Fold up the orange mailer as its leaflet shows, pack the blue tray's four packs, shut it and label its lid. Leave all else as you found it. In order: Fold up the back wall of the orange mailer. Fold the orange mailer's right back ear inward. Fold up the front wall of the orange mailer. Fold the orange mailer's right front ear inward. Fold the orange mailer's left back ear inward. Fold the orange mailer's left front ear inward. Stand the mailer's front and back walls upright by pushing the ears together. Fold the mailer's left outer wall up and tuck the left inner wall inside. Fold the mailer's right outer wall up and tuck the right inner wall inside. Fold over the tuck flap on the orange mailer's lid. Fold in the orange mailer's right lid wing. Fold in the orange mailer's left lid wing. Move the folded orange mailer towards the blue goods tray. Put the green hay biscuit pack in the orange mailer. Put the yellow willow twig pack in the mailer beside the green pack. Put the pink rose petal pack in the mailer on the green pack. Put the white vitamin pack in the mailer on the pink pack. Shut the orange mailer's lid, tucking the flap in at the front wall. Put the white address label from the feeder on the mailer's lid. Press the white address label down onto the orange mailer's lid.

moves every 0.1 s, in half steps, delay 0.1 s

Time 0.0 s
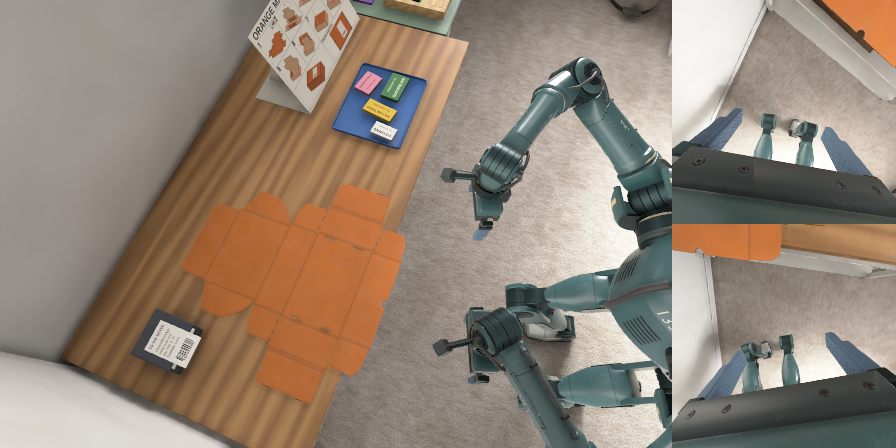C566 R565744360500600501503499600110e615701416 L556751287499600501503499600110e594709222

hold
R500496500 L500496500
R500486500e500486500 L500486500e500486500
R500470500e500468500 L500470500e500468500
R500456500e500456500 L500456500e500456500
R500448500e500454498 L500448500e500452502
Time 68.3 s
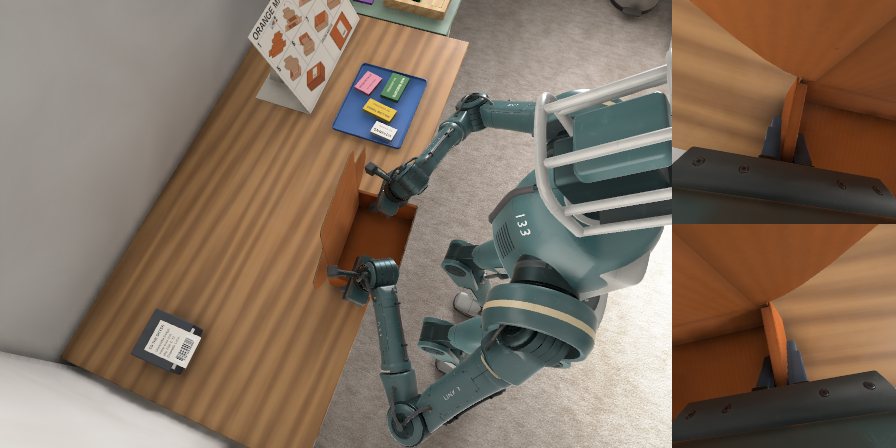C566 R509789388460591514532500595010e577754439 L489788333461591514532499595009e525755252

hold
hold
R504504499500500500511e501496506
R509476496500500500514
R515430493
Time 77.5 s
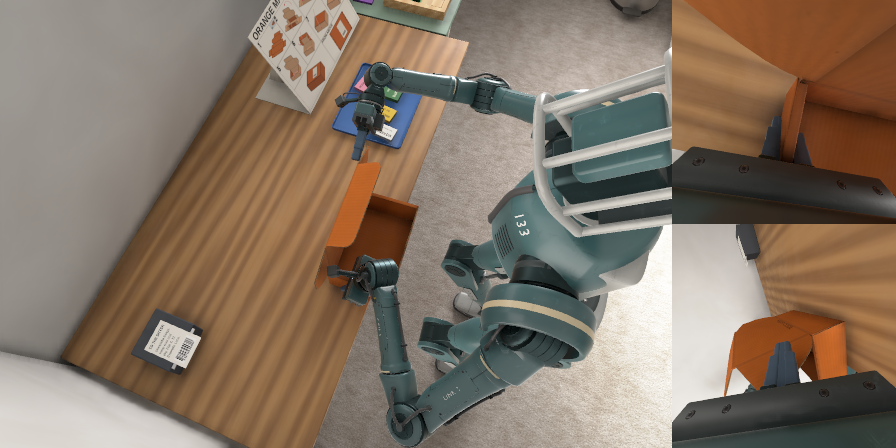C566 R499757403473538411516592535000e586751449 L489788333461591515533499594009e525755252

R552528472500502502500
R557510465500506500500
R548502453500508500500
R529500438498508502500
R508498432497508505500
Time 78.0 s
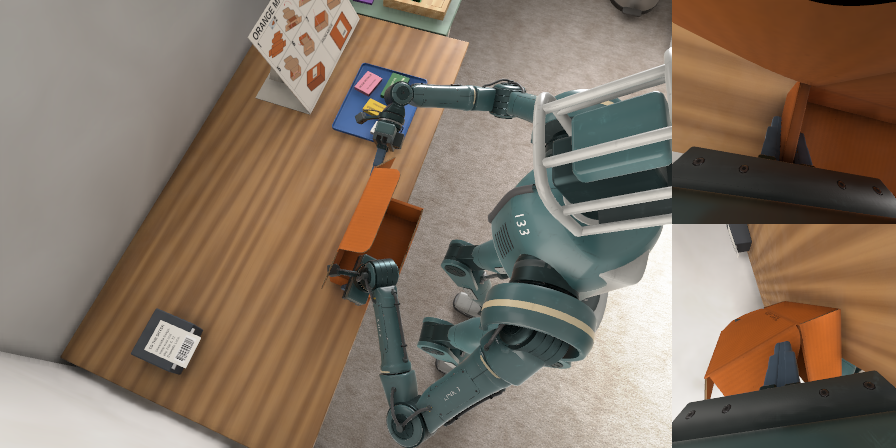C566 R511763394469538413515593535000e600757449 L490788334462591517536498593010e525755252

R480492433497508505500
R459488440497510505500 L497520494
R449492454496508503500
R446498469496508503500
R450500484498506500500
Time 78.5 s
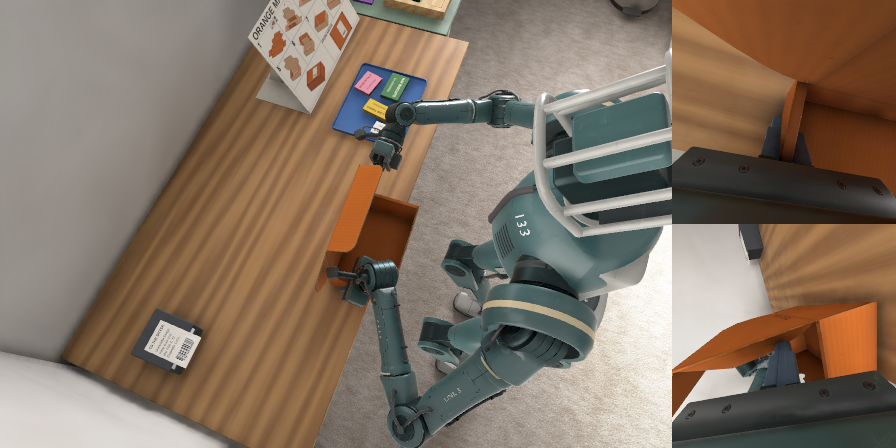C566 R504761380460534415514594531000e597761444 L489788332461591516533498594010e525755251

R458502491498504500500
R473502497500504500500
hold
hold
hold
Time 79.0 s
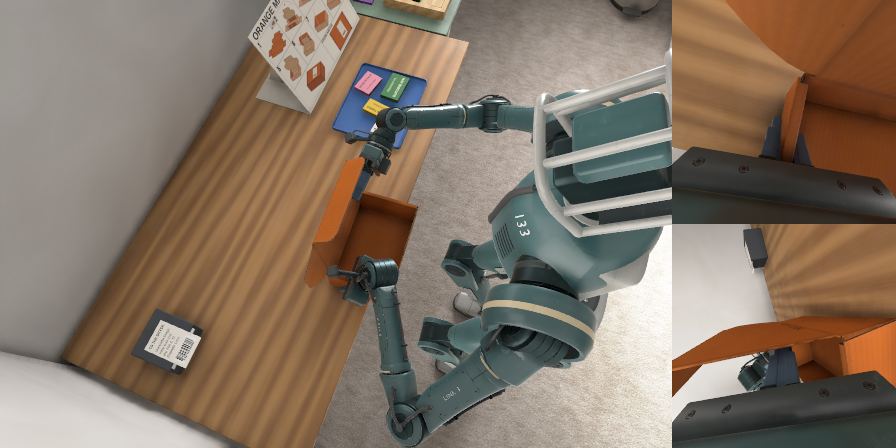C566 R497761379457533416515594530000e591761441 L489788332461591514533499595009e525755252

hold
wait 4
R537504512502494498500
R572504528504488497500
R576508551504486497500
R562512564505488493500
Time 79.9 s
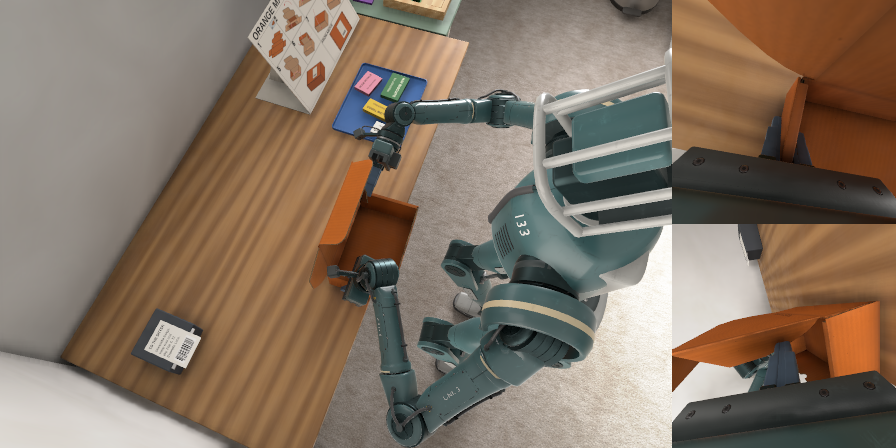C566 R507761383462535414514594532000e597761444 L489788333461591515533499594009e525755252

R565506543516492487500
R573494509530498485500 L500518500501500504510
R566488484540502485500 L500504500501500504509
R552490472544506484500 L504484499501500504509
R537494467547508490500 L518448497507500505500
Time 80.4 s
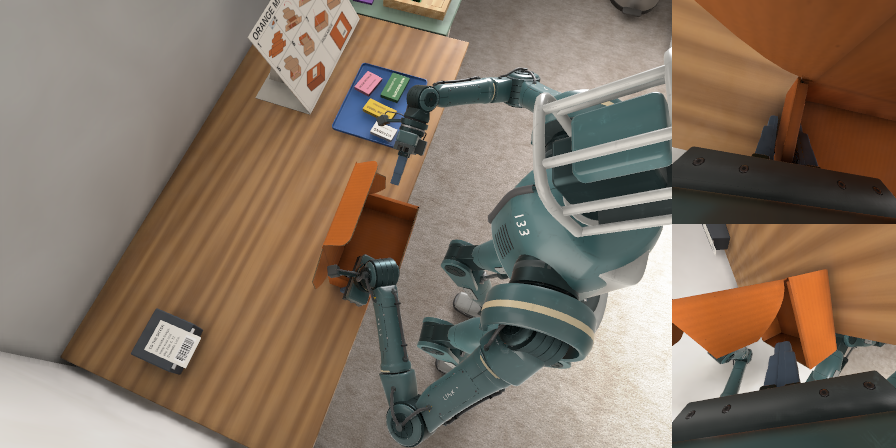C566 R524761388469558425524581553000e608752455 L489788333461591514533499594018e524755252

R523500467546510496500 L533416492513498504500
R508504464545510502500 L542404482521498502500
R496506464546512506500 L536408475528500497495e512460441
R487508462547512512500 L517432471529504479500
R481510463545510514500 L495458472525510459493
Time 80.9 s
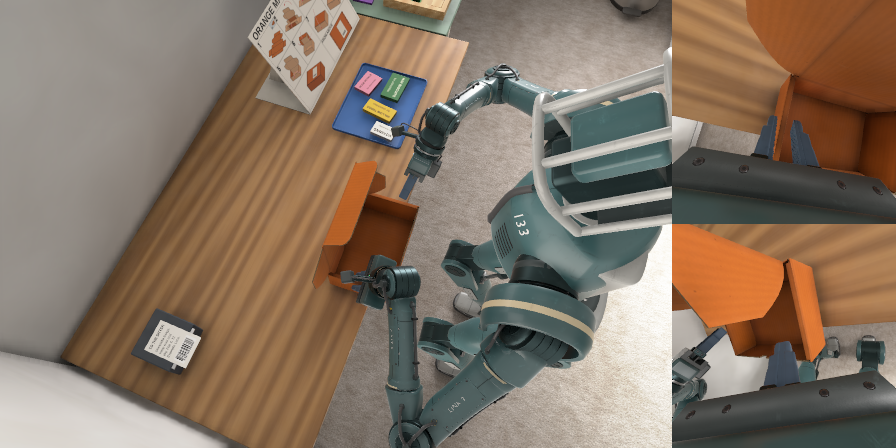C566 R527761379463583459530553579000e594747455 L498766328461587530533483593017e525750245

R475516462545508512500 L481476475523514447500
R471522461546506508500 L478482478521514447496
R465536462547504502500 L477484476523518449500
R459550465546502494500e412480426 L473484474528520450500
R452564472537502491500e432480437 L473490472535524457500
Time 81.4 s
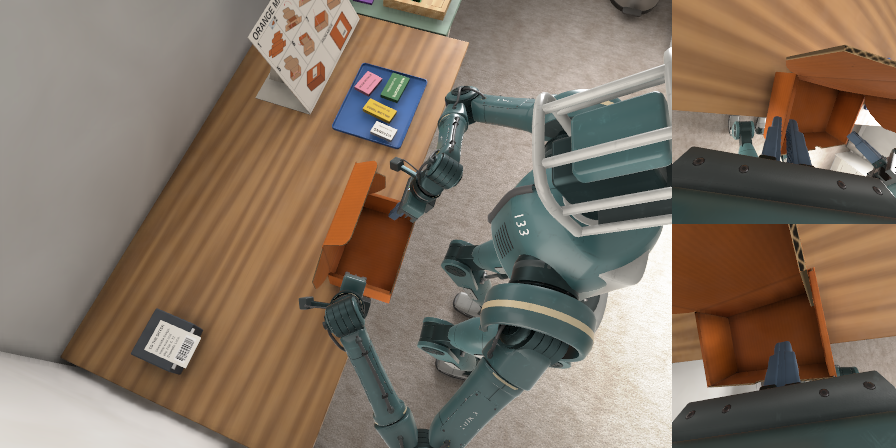C566 R520767369455590498532518593000e568747438 L493760321507586551530450581009e527741235

R448574481527500491500e458494449 L473496472540528464500
R455582490515500493500e486512466 L473502472541528470500
R465584496e505520483 L466504471544528474491
R480568502 L453506474544524476500
R492546501 L434504483543516478500e454506559
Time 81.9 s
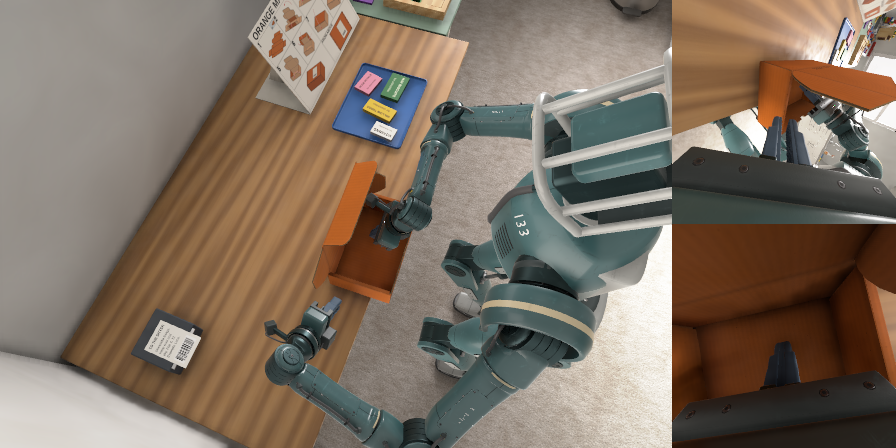C566 R508787365460591515533499594000e559746426 L484759313544554571526416548004e526746240

R498530500 L416498517524488488500e456494549
R500526500 L406490543505464495500e470490534
R502520502 L437492536496468499500e487494517
L472498515
hold
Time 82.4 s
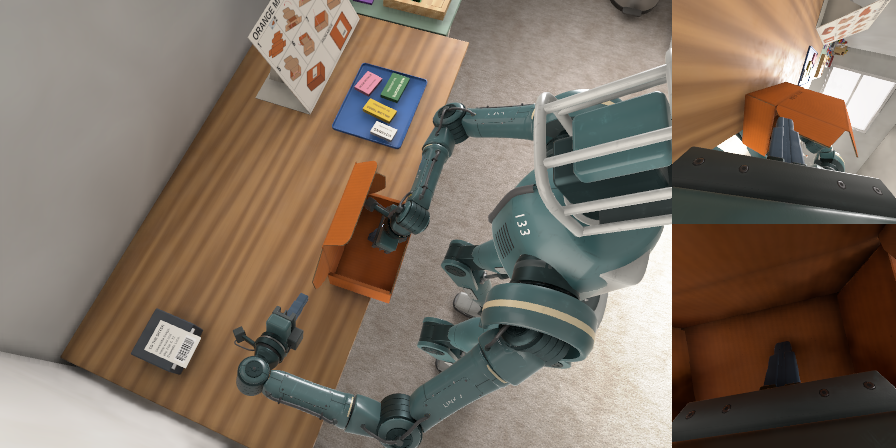C566 R508791365459590515533500594000e560748426 L467758318538539584514408537000e517746251

hold
L515508536502496500500
L532514565506494499500
L552514554506494497500
L562510519504494497500
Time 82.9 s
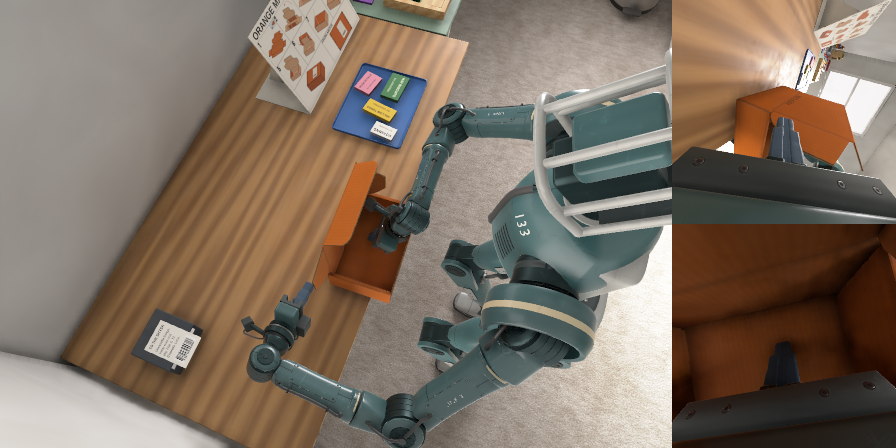C566 R508791365459590515533500594000e560749426 L471760327536538586512407536000e520749251

L567506498502494500500
L568502496500494500500
L564502515502492500500
L554500539504492501500
L529494562506490501500
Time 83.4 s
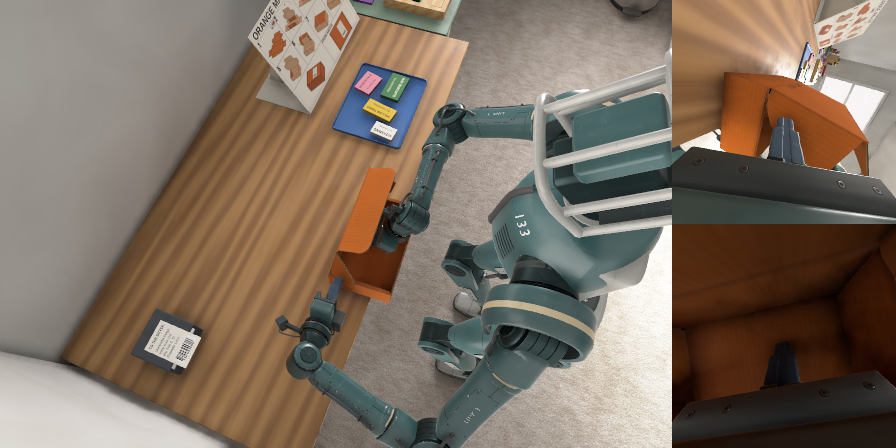C566 R508791365459590515533500594000e560749426 L488761329529536589510407535000e533753240

L508488570506490501500
L488490567504490501500
L476494559504492501500
L470502546504494499500
L471504534502494500500
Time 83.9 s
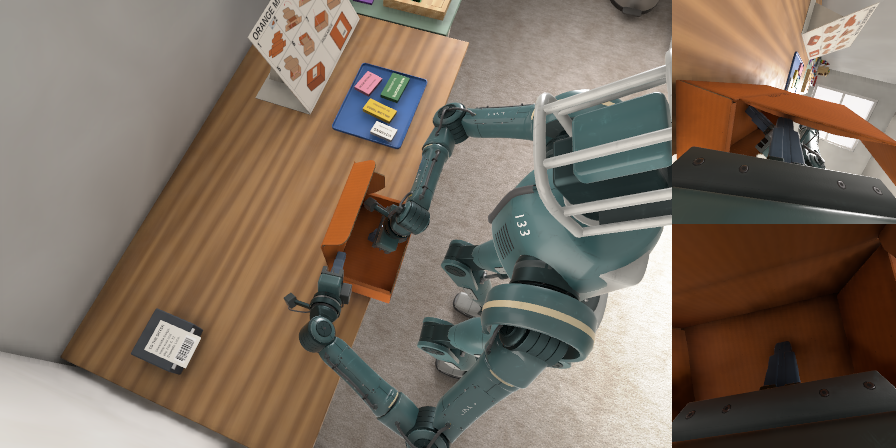C566 R508791365459590515533500594000e560749426 L488758345521533592508405532000e533758246

L479502518
hold
hold
hold
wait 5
L519502468498506500500
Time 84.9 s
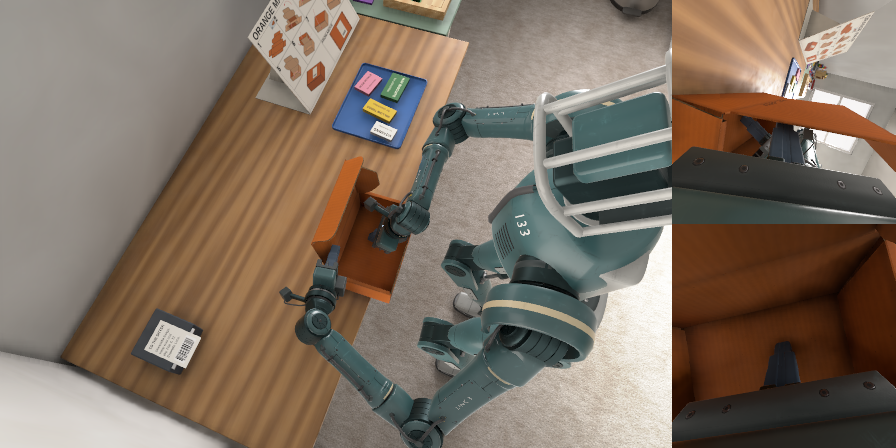C566 R508791365459590515533500594000e560749426 L485759348519532593507405531000e531759250

L537502434496512501500
L523506415496512499500
L503510412493512497510
L509510425482512499509
R500516500 L529504444470512505512
